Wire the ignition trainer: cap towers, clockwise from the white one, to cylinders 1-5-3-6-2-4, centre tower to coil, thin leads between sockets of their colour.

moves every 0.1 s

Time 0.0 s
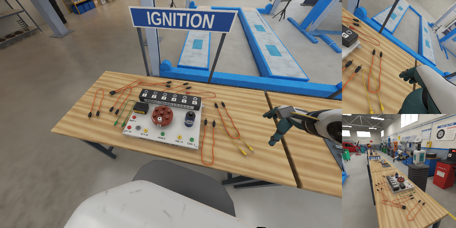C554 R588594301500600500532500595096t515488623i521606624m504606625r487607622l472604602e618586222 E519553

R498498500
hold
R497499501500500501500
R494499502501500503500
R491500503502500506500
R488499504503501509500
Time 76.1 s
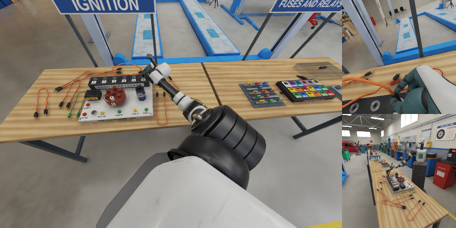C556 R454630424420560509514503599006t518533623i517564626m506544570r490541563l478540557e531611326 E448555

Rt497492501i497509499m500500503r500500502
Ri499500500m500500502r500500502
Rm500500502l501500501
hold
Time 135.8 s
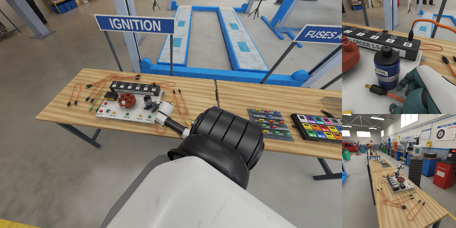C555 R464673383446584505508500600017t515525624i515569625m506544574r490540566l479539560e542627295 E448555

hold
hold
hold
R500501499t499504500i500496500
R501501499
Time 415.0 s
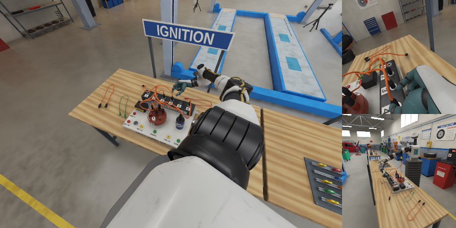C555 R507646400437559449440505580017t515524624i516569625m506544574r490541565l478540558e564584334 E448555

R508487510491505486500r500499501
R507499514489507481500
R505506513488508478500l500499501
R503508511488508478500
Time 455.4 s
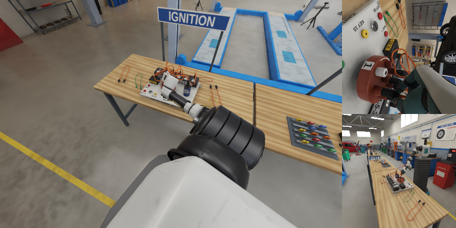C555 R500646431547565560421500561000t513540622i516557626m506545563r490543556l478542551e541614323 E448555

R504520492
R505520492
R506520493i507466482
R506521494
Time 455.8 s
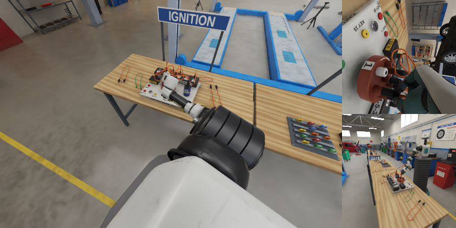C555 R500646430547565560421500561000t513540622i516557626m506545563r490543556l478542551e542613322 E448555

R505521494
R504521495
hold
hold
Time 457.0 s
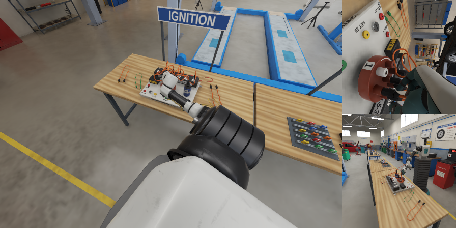C555 R500646429548567557422503562018t515524624i515570625m506544572r490540566l479539559e541613322 E448555

Rt500501500l500500501
hold
R497490496
R494479492i500499500
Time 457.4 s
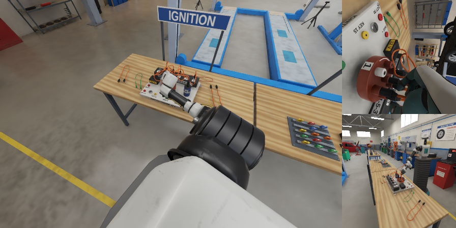C555 R499643428548567557422503562017t515524624i515570625m506544574r490540566l478539560e542613322 E448555

R492467489498497499500
R491457486495494498500
R494447488492491497500
R499441490490488497500
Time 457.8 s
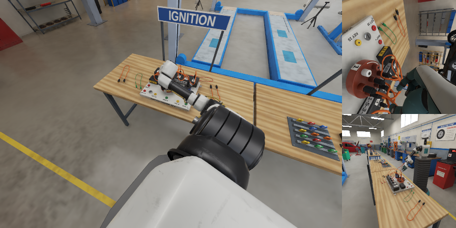C555 R497625423544570556416511553017t515524624i515569625m506544574r490540566l479539560e548606327 E448555

R502440493490487496500
R503443493490488496500
R503452494492491497500
R502462495494493498500
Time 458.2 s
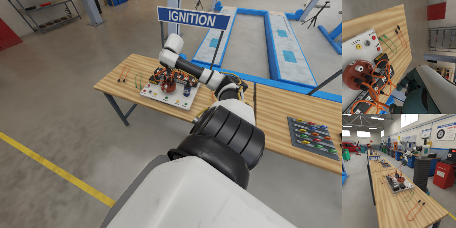C555 R498604421539574554410521537017t515525624i515569625m507544574r490540566l479539560e560582338 E448555

R501477497496495499500
R500489499498498500500
hold
hold
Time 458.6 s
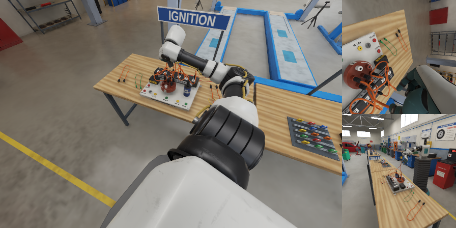C555 R498600420538575553408522534017t515525624i515569625m506544574r490540566l479539560e562575340 E448555

R499499499
hold
B500499499
B500495497
B500488493
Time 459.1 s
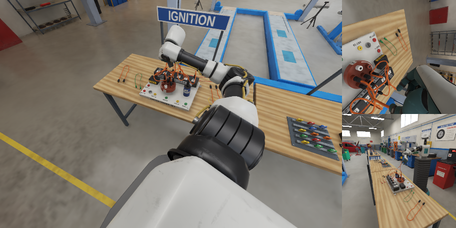C555 R498600420538575553409522534017t515525624i515569625m507544574r490540566l479539560e563575340 E448555

B501480488
B501473484
B501467480
B501462477
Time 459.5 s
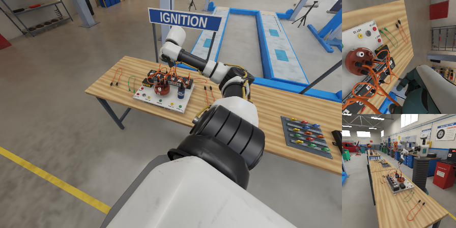C555 R499600421538576553409522534017t515525624i515569625m506544574r490540566l479539560e563575340 E448555

B501459474
B501456473
B500454472
B500453471
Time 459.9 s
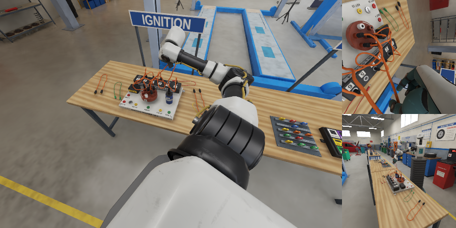C555 R498601420538576553408522534011t519531623i515569625m506544574r490540566l479539560e565575341 E448555

Rt493489502 B501454471
Rt486478504 B501457472
Rt477465507 B500461474
R508494495500500500500t471456511i500496500 B500508504
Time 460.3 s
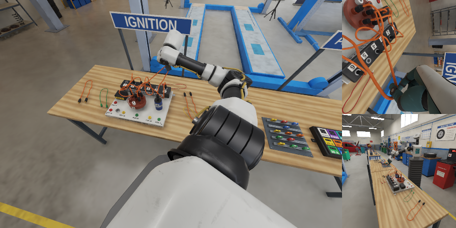C556 R495605416536577552408521533000t537557614i515569625m506544574r490540566l479539560e563577334 E448555

R505487487501499500500t466450510
Rt463451505
R516494508t464459500
Rt465461499
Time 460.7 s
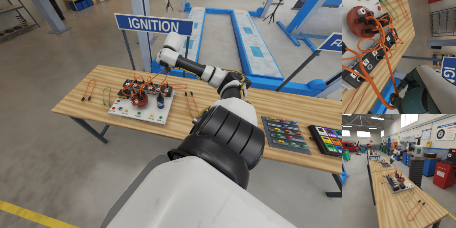C555 R495604417536577553408520533000t524542622i515566625m507544574r490540566l479539560e565579341 E448555

R515493511
R513488507t471462499
hold
hold
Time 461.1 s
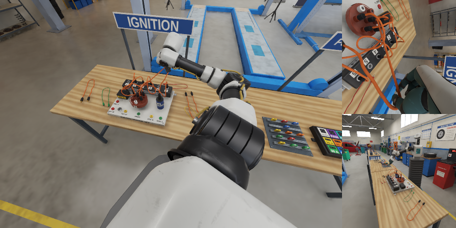C555 R495606416536578551408521533000t518543621i515565625m507544574r490540566l479539560e564579337 E448555

Rt473463499
R506498497500500500500
hold
Rt475465498
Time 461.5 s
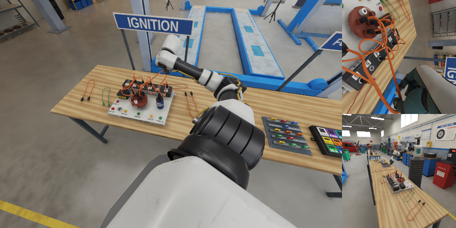C555 R493607414536578551408521533002t512538622i515565625m507544574r490540566l479539560e562584337 E448555

R510490503t480469498
Rt481468498
R508490502501500500500t483461498i499506500
R503493500t483450495i499517500
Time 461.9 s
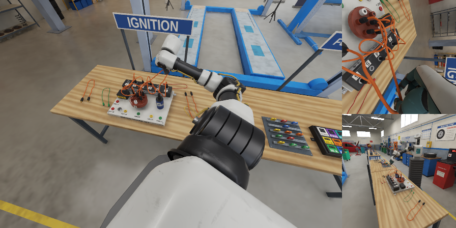C555 R493607414536578551408521533001t511538621i515565625m507544574r490540566l479539560e561584337 E448555

R496496498t486451495
R490499496t486457494
R485500493t488466493
R482499490t492476494
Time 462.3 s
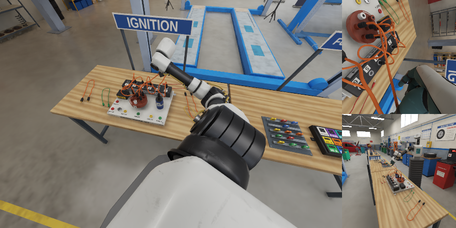C555 R485610412536578551408520533042t509506623i514582625m506544574r490540566l479539560e547597335 E448555

R479498488t497486496
R477497486t502494498
R475496485t503502499
R475495484t503507500
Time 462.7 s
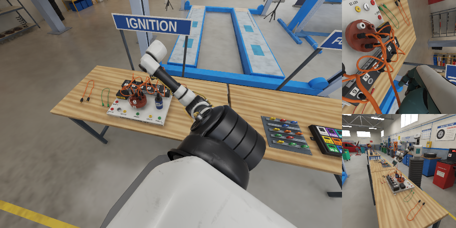C555 R476609408536578552408520533053t508495620i514582625m506544574r490540566l479539560e529607331 E448555

R477494484t502509500
R481494486t504510503
R487495490t505509504
R494497494
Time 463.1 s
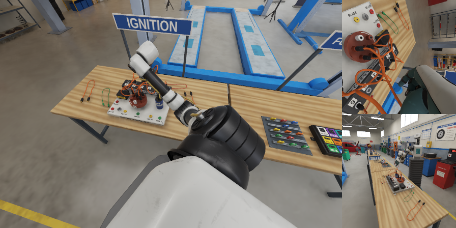C555 R467608402536578552408520533042t512507623i514582625m506544574r490540566l479539560e517611328 E448555

R498498497t503504502
hold
hold
R500497498
